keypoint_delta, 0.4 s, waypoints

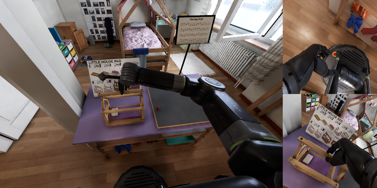R -112 416 417, -18 98 0, -21 -3 98, 15, tips 15 35 125, 21 61 128, 4 68 125, -12 59 121, -28 71 109. L -265 927 -43, 76 65 4, 62 -71 -34, 60, tips 15 -9 124, 21 -84 126, 4 -84 125, -12 -85 122, -28 -87 109. Base. Head -8 46. Camera 1437, 0 73 69, 100 0 0

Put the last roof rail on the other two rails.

R501505500496499516502500486t501514496i499490497m500500500r500496498l500499500 L500500500502497498497503502t500500500i500500500m500500500r500500500 B500500500
